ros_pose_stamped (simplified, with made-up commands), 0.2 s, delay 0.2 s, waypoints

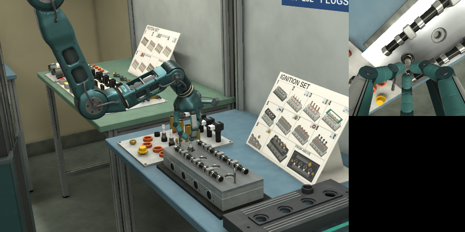R 478 104 118, 0 -1 -100, -80 -61 1, 11, tips 0 -13 151, 12 7 151, -12 7 152. Base. Camera 180 -1392 715, 16 93 -33, 98 -18 -6
pose: {position: {x: 0.4782, y: 0.1039, z: 0.1181}, orientation: {x: 0.896, y: -0.444, z: 0.000, w: 0.003}}
gripper: {position: 0.0106}
thumb: {thumb_x: 0.0000, thumb_y: -0.0131, thumb_z: 0.1515}
index: {index_x: 0.0125, index_y: 0.0072, index_z: 0.1515}
middle: {middle_x: -0.0115, middle_y: 0.0066, middle_z: 0.1518}
base: {forward: 0.0000, left: 0.0000, turn_left: 0.000}

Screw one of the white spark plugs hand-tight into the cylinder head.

pose: {position: {x: 0.4802, y: 0.1035, z: 0.1181}, orientation: {x: 1.000, y: 0.027, z: 0.000, w: 0.001}}
gripper: {position: 0.0154}
thumb: {thumb_x: 0.0000, thumb_y: -0.0160, thumb_z: 0.1528}
index: {index_x: 0.0136, index_y: 0.0081, index_z: 0.1527}
middle: {middle_x: -0.0138, middle_y: 0.0077, middle_z: 0.1531}
